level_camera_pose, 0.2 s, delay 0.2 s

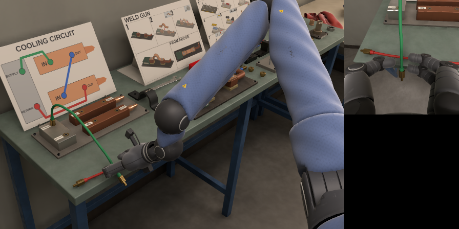R -136 822 922, -60 66 45, 65 7 76, 27, tips 0 -25 159, 15 24 160, -15 24 160. Base. Camera 856, 3 56 83, 100 -5 0
R466706481440566545565507576027t500500500i500500500m500500500 B500500500

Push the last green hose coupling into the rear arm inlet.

R468706479442569543564506577027
